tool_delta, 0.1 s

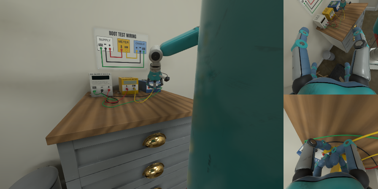R 82 100 603, 6 88 46, -99 0 12, 5, tips 0 -8 111, 8 0 74, 0 10 111, -4 0 74. L -328 -274 -38, 20 55 81, 97 -23 -8, 126, tips 0 73 123, 73 0 123, 0 -73 123, -73 0 123. Base. Head -58 13. Camera 154, 0 23 97, 100 0 0

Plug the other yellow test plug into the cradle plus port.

R479504518487499476495t500507495i566500548m500488492r429500548 L500500500 E500500
